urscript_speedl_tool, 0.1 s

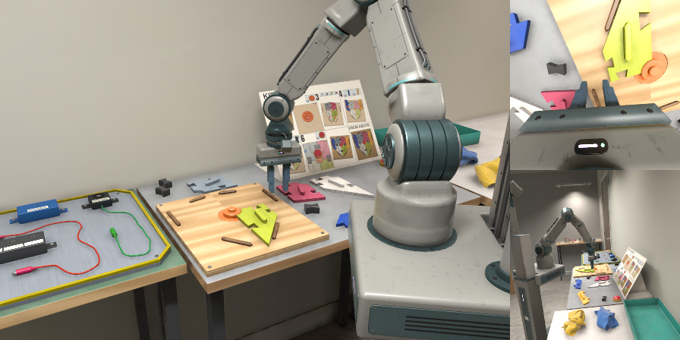R 56 491 1116, 0 100 0, -97 0 -25, 28. Base. Camera 569, -1 37 93, 100 1 0

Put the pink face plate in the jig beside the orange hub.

speedl(in_tool([-0.198, -0.188, 0.008, -0.01, 0.01, 0.34]), a=5)
rq_move(190)
set_base([0.000, 0.000, 0.00])
